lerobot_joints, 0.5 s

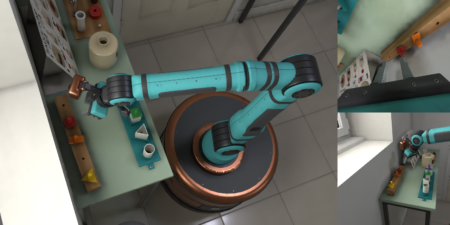R joints 39 -9 111 -9 50 18, 519 -403 150, 29 -40 -87, 80 60 0, 33. Camera 823 25 1401, -37 -17 -91, -70 69 16
{"j1.pos": 38.7, "j2.pos": -8.7, "j3.pos": 110.6, "j4.pos": -9.4, "j5.pos": 49.6, "j6.pos": 18.5, "grip.pos": 30}

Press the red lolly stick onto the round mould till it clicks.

{"j1.pos": 37.6, "j2.pos": -3.7, "j3.pos": 109.3, "j4.pos": -8.6, "j5.pos": 44.4, "j6.pos": 16.7, "grip.pos": 30}
